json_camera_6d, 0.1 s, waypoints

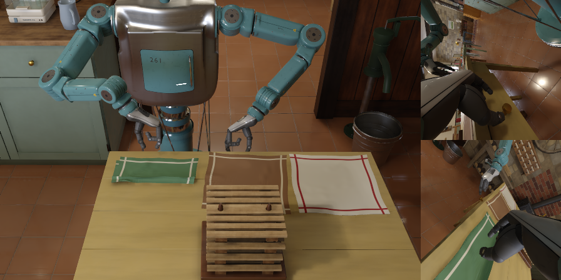R -199 17 1428, -1 91 40, 100 1 0, 16, tips 15 25 124, 15 69 125, 6 43 74. L 101 42 1578, 0 100 7, 100 0 0, 32, tips 15 -15 124, 15 -79 126, 7 -44 74. Base. Camera 1779, 0 -78 -62
{"right": {"position": [-0.199, 0.017, 1.428], "rotation": [0.005, -0.404, 0.915, 1.000, 0.012, 0.000], "gripper": 0.016, "thumb": [0.015, 0.025, 0.124], "index": [0.015, 0.069, 0.125], "middle": [0.006, 0.043, 0.074]}, "left": {"position": [0.101, 0.042, 1.578], "rotation": [0.002, -0.065, 0.998, 1.000, 0.003, -0.002], "gripper": 0.032, "thumb": [0.015, -0.015, 0.124], "index": [0.015, -0.079, 0.126], "middle": [0.007, -0.044, 0.074]}, "base": [0.000, 0.000, 0.000]}

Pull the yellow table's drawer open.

{"right": {"position": [-0.199, 0.017, 1.428], "rotation": [0.005, -0.404, 0.915, 1.000, 0.012, 0.000], "gripper": 0.017, "thumb": [0.015, 0.026, 0.124], "index": [0.015, 0.069, 0.125], "middle": [0.007, 0.044, 0.073]}, "left": {"position": [0.103, 0.049, 1.575], "rotation": [-0.012, -0.071, 0.997, 1.000, 0.004, 0.013], "gripper": 0.032, "thumb": [0.015, -0.015, 0.124], "index": [0.015, -0.079, 0.126], "middle": [0.006, -0.044, 0.075]}, "base": [-0.001, -0.001, 0.000]}
